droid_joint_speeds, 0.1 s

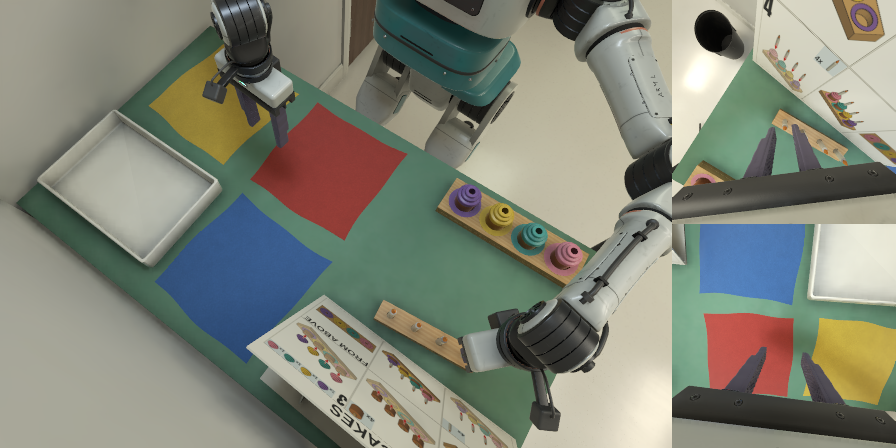R joints 98 27 -89 92 -83 94 -115, 476 -105 915, 0 -1 -100, 0 -100 1, 64. L joints 87 51 -78 61 84 -97 60, 555 440 876, -1 0 -100, 77 -64 0, 29. Torso joints 284. Base. Camera 749 289 1590, -28 -23 -93, -64 77 0

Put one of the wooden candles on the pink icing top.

[0.00, 0.00, 0.00, 0.00, 0.00, 0.00, 0.00, 0.50, 0.00, 0.00, 0.00, 0.00, 0.00, 0.00, 0.00, 0.77, 0.000, 0.000, 0.000, 0.00]
